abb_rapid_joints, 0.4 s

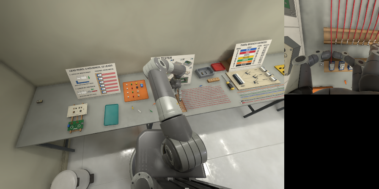R joints -18 82 -49 80 50 62 103, 640 -145 32, -7 -3 -100, -98 -19 8, 3, tips 0 -14 158, 30 119 162, 0 12 160, -30 123 159. Torso joints 911. Base. Camera 9 157 985, 53 0 -85, 1 -100 0
MoveAbsJ [-18.1,82.5,-48.8,79.8,49.6,61.9,103.0], vmax, fine, tool0;
g_MoveTo 3.4;
Set_thumb [0.0,-14.5,157.9];
Set_index [30.3,118.6,162.2];
Set_middle [0.0,12.3,160.2];
Set_ring [-30.3,123.0,158.6];
Set_torso [910.6];
Set_base [0.0,0.0,0.0];

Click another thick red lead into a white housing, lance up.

MoveAbsJ [-15.2,82.5,-50.0,77.0,46.0,65.3,102.6], vmax, fine, tool0;
g_MoveTo 5.8;
Set_thumb [0.0,-15.7,157.6];
Set_index [30.3,124.7,157.5];
Set_middle [0.0,13.5,160.3];
Set_ring [-30.3,126.6,155.8];
